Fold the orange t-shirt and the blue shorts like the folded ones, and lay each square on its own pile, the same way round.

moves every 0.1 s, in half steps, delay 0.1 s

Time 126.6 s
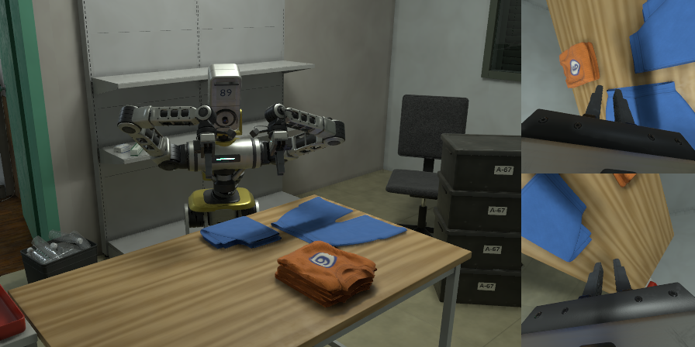C517 R463637675510582444515443419020e390600719 L522637686511582444484557580020e571618761

B500500574
B500500570
B500500565
B500500561
B500500556
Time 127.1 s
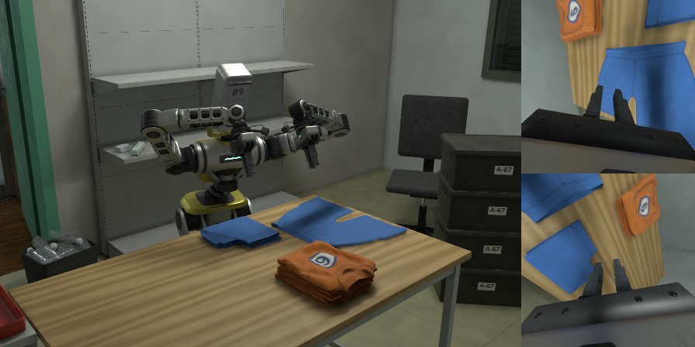C517 R496637680525582449536443426020e412600704 L550637706525582448464557573020e577618791

B500500551
B500500545
B500500539
R499500498 L499500498 B500500532
B500500526
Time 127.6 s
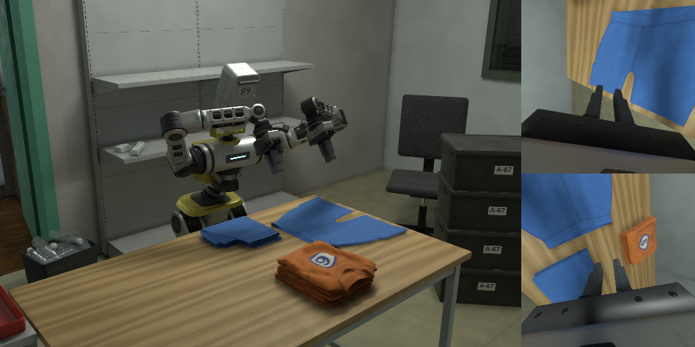C517 R516637688534582454548443434020e428600698 L564637724534582454451557566020e577618810

L497500499500502500500 B500500519
R498500501 B500500512
R497500499 L499500498 B501500506
B507500501
B521500500
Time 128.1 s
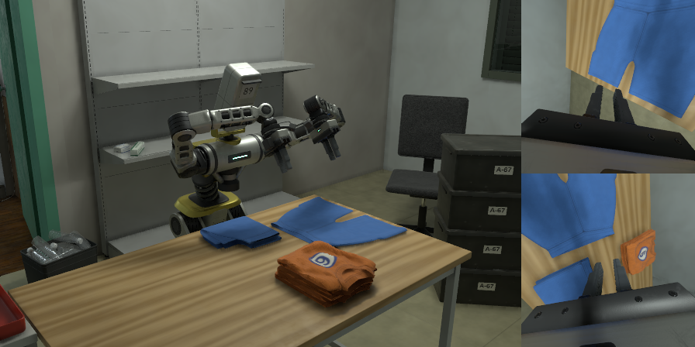C517 R521637691536582456551443436020e433600695 L568637729536582455449558564020e577618814

B537500500
B547500500
B549500500
B543500500
B531500500
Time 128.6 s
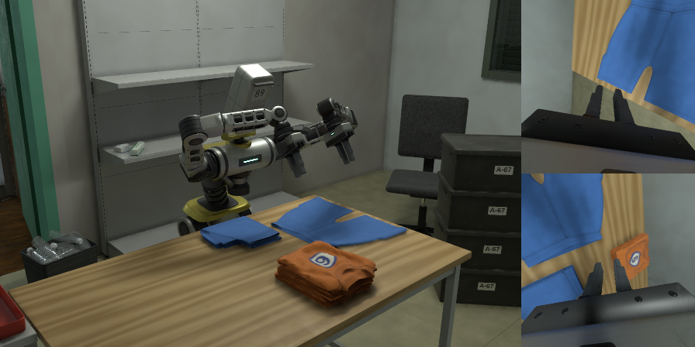C517 R535637675536582456551443436020e448600678 L582637712536582455449557564020e592618797

B514500500
hold
hold
hold
hold
